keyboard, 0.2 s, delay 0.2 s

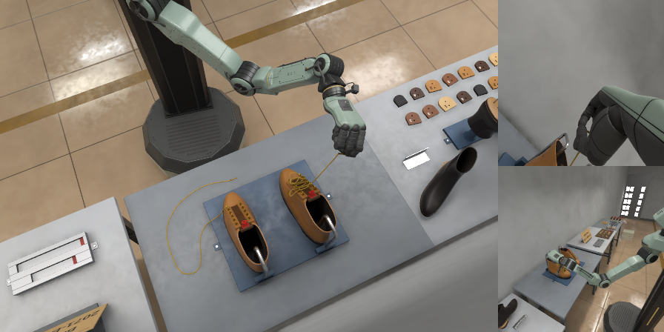R 254 946 429, -9 67 -73, 35 -67 -66, 0, tips 22 48 128, 25 63 131, 8 53 77, -14 50 68. Camera 1236, -2 92 39, 100 2 0

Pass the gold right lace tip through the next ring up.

> d7 r18 w1 l1 ring 0 1 0
